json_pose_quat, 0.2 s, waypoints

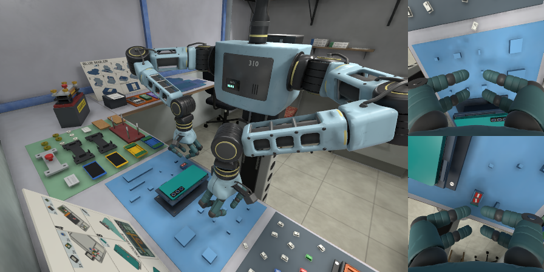R 322 -109 40, 0 0 -100, 40 -92 0, 13, tips 18 -15 109, 19 14 109, -19 14 109, -19 -14 109. L 435 166 67, -1 0 -100, 99 -17 -1, 19, tips 19 18 110, 19 -18 109, -19 -18 109, -19 18 109. Base. Camera 725 354 506, -64 -57 -52, -67 74 0
{"right": {"position": [0.322, -0.109, 0.040], "rotation": [0.001, -0.979, -0.206, -0.001], "gripper": 0.013, "thumb": [0.018, -0.015, 0.109], "index": [0.019, 0.014, 0.109], "middle": [-0.019, 0.014, 0.109], "ring": [-0.019, -0.014, 0.109]}, "left": {"position": [0.435, 0.166, 0.067], "rotation": [0.004, -0.765, -0.644, 0.004], "gripper": 0.019, "thumb": [0.019, 0.018, 0.110], "index": [0.019, -0.018, 0.109], "middle": [-0.019, -0.018, 0.109], "ring": [-0.019, 0.018, 0.109]}, "base": [0.000, 0.000, 0.000]}

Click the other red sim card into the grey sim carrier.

{"right": {"position": [0.320, -0.103, 0.030], "rotation": [0.000, -0.999, -0.034, -0.001]}, "left": {"thumb": [0.019, 0.018, 0.109]}}
